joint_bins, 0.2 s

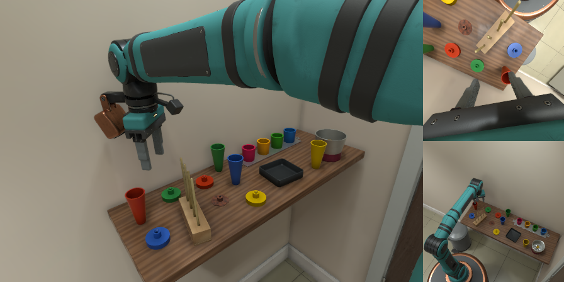R joints 2 -6 102 -1 83 -38, 597 -17 175, 0 -1 -100, -59 81 -1, 64. Base. Camera 93 217 458, 69 -58 -42, -66 -75 -6

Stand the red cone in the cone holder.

118 131 133 129 120 125 148 128 128 128
